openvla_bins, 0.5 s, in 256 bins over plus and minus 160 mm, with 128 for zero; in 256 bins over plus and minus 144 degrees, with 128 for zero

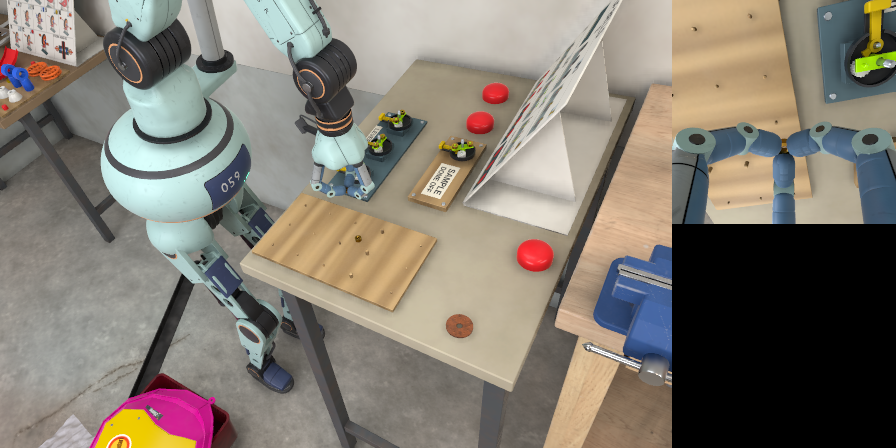R 22 -59 988, 15 67 72, 95 -31 9, 7, tips 0 -11 132, 10 6 132, -10 6 132. Base. Camera 744, -16 -67 -72

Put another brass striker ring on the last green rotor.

133 80 171 123 106 104 0 128 128 128 128 128 128 128 128 128 128 128 128
